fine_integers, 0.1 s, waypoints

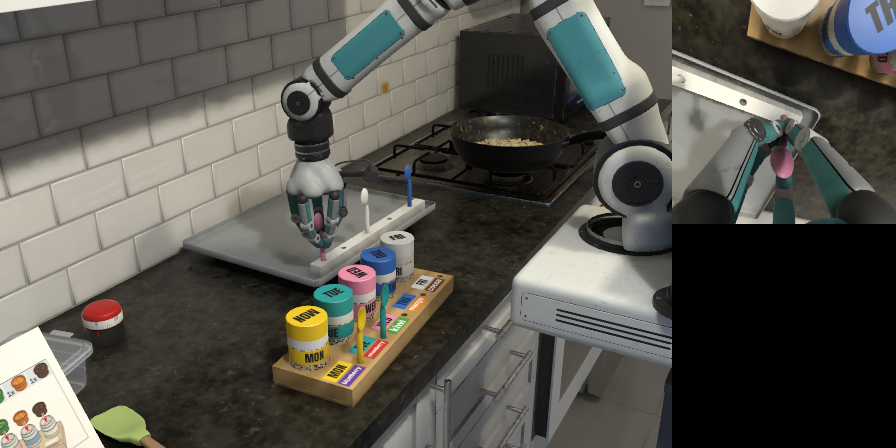R 549 124 95, -5 -2 -100, 54 84 -4, 4, tips 0 -9 147, 9 -2 151, 6 8 148, -6 9 148, -9 -3 148. Base. Camera -152 1090 616, 53 -76 -38, -83 -56 -4
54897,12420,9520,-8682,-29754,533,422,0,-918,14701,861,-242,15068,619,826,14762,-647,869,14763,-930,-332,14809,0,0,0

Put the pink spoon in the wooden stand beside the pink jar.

54918,12425,10621,-8553,-29808,520,0,0,36,14157,-937,336,14064,-347,-491,13803,315,-374,13879,625,175,13826,77,-15,1
